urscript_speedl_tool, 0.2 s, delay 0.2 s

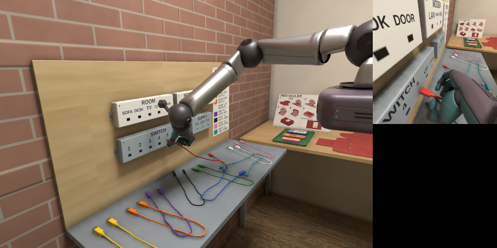R -61 297 859, -46 81 37, 62 0 79, 13, tips 17 27 107, 18 67 108, 6 43 74, -10 40 66, -21 39 60. Base. Camera 1278, -1 24 97, 100 4 0

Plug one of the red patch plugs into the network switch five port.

speedl(in_tool([0.006, 0.000, -0.003, 0.00, 0.00, 0.00]), a=5)
rq_move(242)
set_thumb([0.000, 0.000, 0.000])
set_index([0.000, -0.012, 0.001])
set_middle([0.000, 0.000, 0.000])
set_ring([0.000, 0.000, 0.000])
set_little([0.000, 0.000, 0.000])
set_base([0.000, 0.000, 0.00])
